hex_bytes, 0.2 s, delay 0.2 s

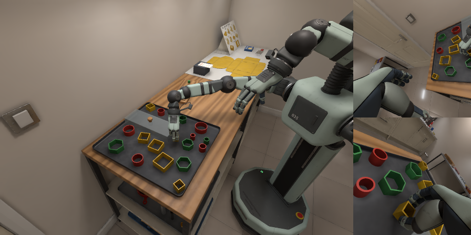R -6 656 659, 0 100 0, -6 0 -100, 23, tips 13 22 104, 19 57 106, 5 57 106, -9 34 50. L 229 323 463, 0 100 0, 94 0 35, 81, tips 13 10 103, 18 -89 104, 3 -89 105, -11 -90 102. Base. Camera 1547, 0 63 78, 100 0 0

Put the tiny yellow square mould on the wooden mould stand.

80E6FD708802809925E6B8008008008008008008008008008008077EE800800800800800800000800800800800800800800800800800800800800800800
